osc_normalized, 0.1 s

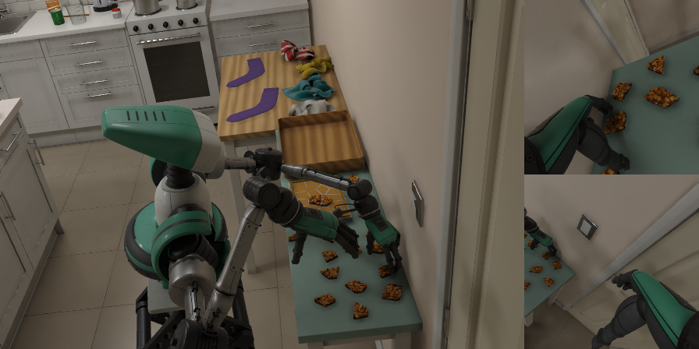R 318 -395 421, 3 -1 -100, 100 0 3, 96, tips 15 -12 123, 21 106 124, 4 106 125, -13 107 122, -28 104 102. L 566 -46 31, 1 -3 -100, -38 92 -3, 90, tips 15 6 124, 24 -100 125, 7 -100 125, -10 -40 66, -21 -39 60. Base. Camera 131 -1295 1229, 8 83 -54, 98 -17 -12

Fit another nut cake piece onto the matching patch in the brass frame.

[0.000, 0.000, 0.000, 0.000, 0.000, 0.000, -1.00, 0.000, 0.000, 0.000, 0.000, 0.000, 0.000, 0.000, 0.000, 0.000, 0.000, 0.000, 0.000, 0.000, 0.000, 0.000, 0.001, 0.002, -0.025, 0.000, 0.000, 0.000, -0.74, 0.000, -0.018, 0.000, 0.000, 0.015, 0.000, 0.000, 0.016, 0.000, 0.000, 0.000, 0.000, 0.000, 0.000, 0.000, 0.000, 0.000, 0.000]
